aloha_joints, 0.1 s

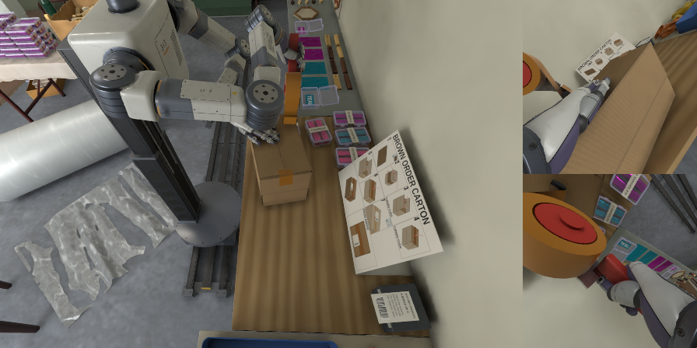R joints 79 1 -81 100 -143 87 108, 558 136 1206, 98 1 -20, -19 42 -89, 0, tips 51 70 100, 17 34 80, 5 31 78, -8 25 75, -17 26 77. L joints 41 25 -102 124 -21 -81 84, 358 -43 955, 32 -15 -94, -85 39 -35, 29, tips 56 -104 74, 27 -143 97, 4 -153 102, -17 -144 99, -40 -123 85. Torso joints 853. Base. Camera 433 -711 1719, -5 56 -82, 100 3 -5
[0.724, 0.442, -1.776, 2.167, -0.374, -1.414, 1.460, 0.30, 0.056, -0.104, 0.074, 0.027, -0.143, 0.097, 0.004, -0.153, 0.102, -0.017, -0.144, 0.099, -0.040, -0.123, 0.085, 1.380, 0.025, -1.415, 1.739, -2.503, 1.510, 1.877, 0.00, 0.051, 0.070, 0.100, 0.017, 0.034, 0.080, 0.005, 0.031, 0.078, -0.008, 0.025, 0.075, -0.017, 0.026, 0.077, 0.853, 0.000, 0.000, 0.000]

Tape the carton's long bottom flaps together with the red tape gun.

[0.729, 0.437, -1.767, 2.152, -0.315, -1.408, 1.448, 0.15, 0.055, -0.104, 0.075, 0.024, -0.135, 0.105, 0.006, -0.147, 0.109, -0.017, -0.144, 0.099, -0.040, -0.123, 0.085, 1.406, 0.134, -1.198, 1.779, -2.190, 1.575, 1.800, 0.00, 0.050, 0.086, 0.082, 0.015, 0.034, 0.077, 0.006, 0.031, 0.076, -0.009, 0.025, 0.074, -0.012, 0.024, 0.069, 0.853, 0.000, 0.000, 0.000]
